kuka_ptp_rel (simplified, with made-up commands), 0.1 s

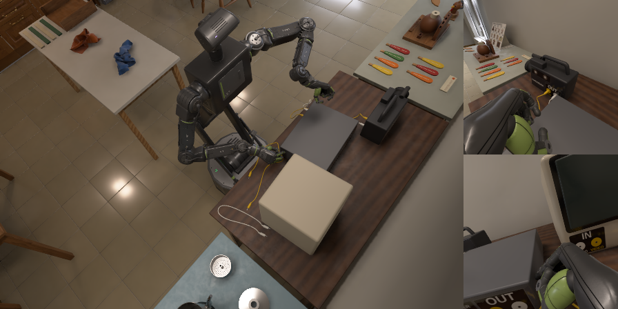R joints 2 31 -47 112 -25 -28 113, 415 -14 72, 31 80 -52, 95 -27 15, 0, tips 21 44 80, 16 52 126, 6 44 75, -10 41 66, -22 39 60. L joints 59 70 -75 135 24 -89 143, 453 294 212, 51 -25 -82, -43 -90 0, 12, tips 18 -28 107, 18 -66 108, 7 -44 74, -10 -40 66, -21 -39 59. Torso joints 467. Base. Camera 893 -639 1501, -41 27 -87, 73 67 -14

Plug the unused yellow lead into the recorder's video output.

L: PTP_REL {A1 0.01, A2 -0.04, A3 0.00, A4 0.01, A5 0.00, A6 -0.06, A7 0.00}
L: GRIP(11.4)
